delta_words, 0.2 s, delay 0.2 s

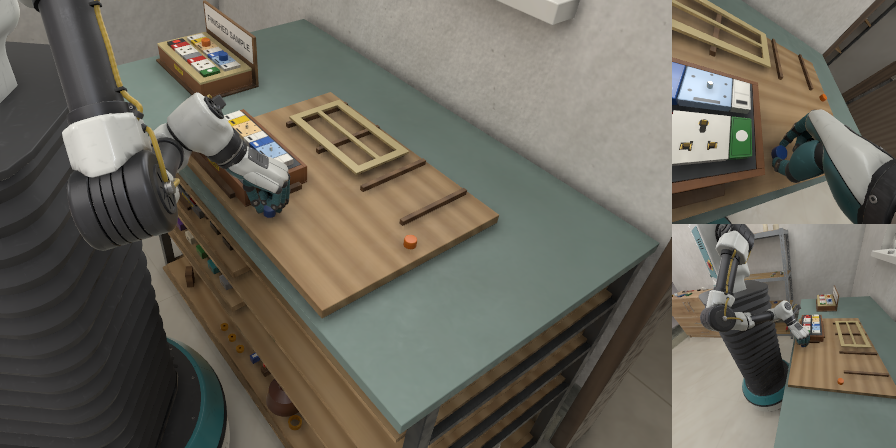R -98 699 814, 0 100 0, 100 0 7, 8, tips 15 31 125, 15 64 126, 7 44 71, -10 40 63, -21 39 57. Base. Camera 743, 3 67 74, 100 -4 0

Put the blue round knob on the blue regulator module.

R left 1 up 68 away 23 ccw 1 close 8t501517495i502484495m500500495r500501495l500500496 B500500500
